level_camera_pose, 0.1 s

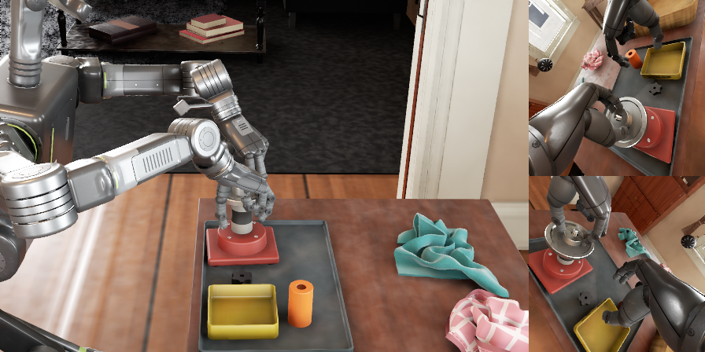R -26 769 1312, 0 100 0, 87 0 49, 62, tips 15 8 124, 24 85 125, 6 85 125, -10 40 66, -22 40 59. L -30 774 1464, 0 100 1, -74 -1 68, 32, tips 16 -24 124, 24 -71 126, 6 -71 125, -10 -42 56, -22 -41 51. Base. Camera 945, 1 46 89, 100 -2 0
R493692578500600500587500549062t500500500i500500500m500500500r500500500l500500500 L493693616500600501426499568032t500500500i500500500m500500500r500500500l500500500 B500500500

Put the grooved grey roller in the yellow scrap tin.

Rm500499500 L493684616500600501426500568017t503469489i498517496m500515494
